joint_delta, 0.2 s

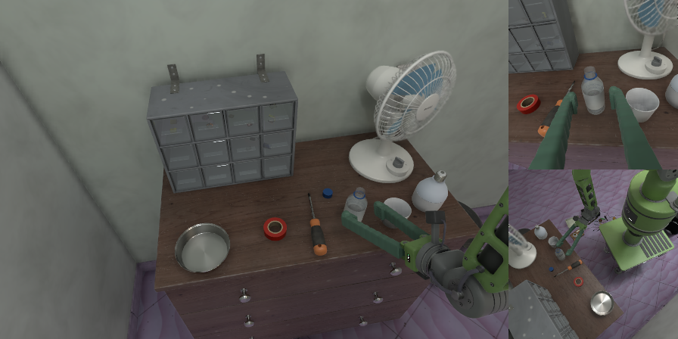R joints 15 68 122 146 69 -7, 681 12 86, 80 33 -50, 38 -92 0, 72. Torso joints 110. Camera 193 227 742, 70 10 -71, 9 -99 -5

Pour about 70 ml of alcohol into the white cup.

R479516463516483515500
